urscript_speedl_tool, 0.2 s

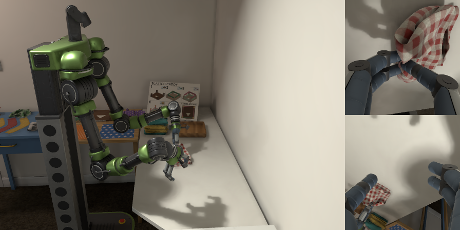R 23 742 1120, 15 93 35, -75 34 -58, 75, tips 0 -46 146, 12 45 147, -12 45 147. L 19 846 1549, 2 98 -20, 8 -20 -98, 0, tips 0 6 142, 12 -6 144, -12 -7 144. Base. Camera 914, 0 38 92, 100 0 0

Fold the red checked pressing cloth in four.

speedl(in_tool([0.000, 0.000, 0.000, 0.00, 0.00, 0.00]), a=5) # right
rq_move(104) # right
set_thumb([0.000, 0.000, 0.000]) # right
set_index([0.000, 0.000, 0.000]) # right
set_middle([0.000, 0.000, 0.000]) # right
speedl(in_tool([0.007, 0.008, -0.100, 0.08, -0.01, -0.09]), a=5) # left
rq_move(255) # left
set_thumb([0.000, 0.000, 0.000]) # left
set_index([0.000, 0.000, 0.000]) # left
set_middle([0.000, 0.000, 0.000]) # left
set_base([0.000, 0.000, 0.00])
